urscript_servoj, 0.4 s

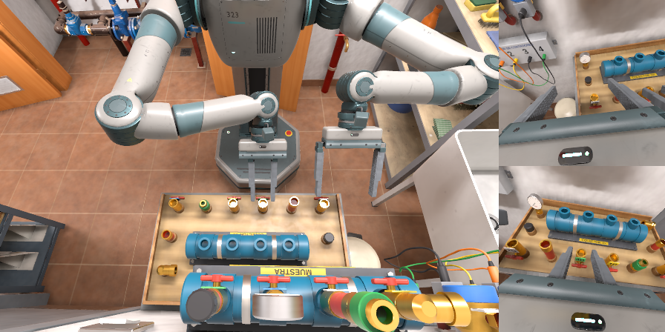R joints 91 10 -101 122 -141 98 111, 601 46 98, 76 3 -65, 4 -100 0, 46. L joints 82 56 -76 140 -136 91 81, 603 260 170, 74 2 -67, 3 -100 0, 128. Torso joints 693. Base. Camera 835 49 796, -43 -6 -90, -5 100 -4
servoj([1.5926, 0.1715, -1.7713, 2.1297, -2.4639, 1.7169, 1.9425]) # right
rq_move(163) # right
servoj([1.4230, 0.9833, -1.3295, 2.4354, -2.3737, 1.5933, 1.4066]) # left
rq_move(0) # left
set_torso([0.693])
set_base([0.000, 0.000, 0.0000])

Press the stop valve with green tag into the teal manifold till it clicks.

servoj([1.5639, 0.1765, -1.7988, 2.0857, -2.5068, 1.6751, 1.9267]) # right
servoj([1.3676, 0.9660, -1.3574, 2.4553, -2.4503, 1.6010, 1.4431]) # left
rq_move(68) # left
set_base([0.000, 0.000, 0.0001])
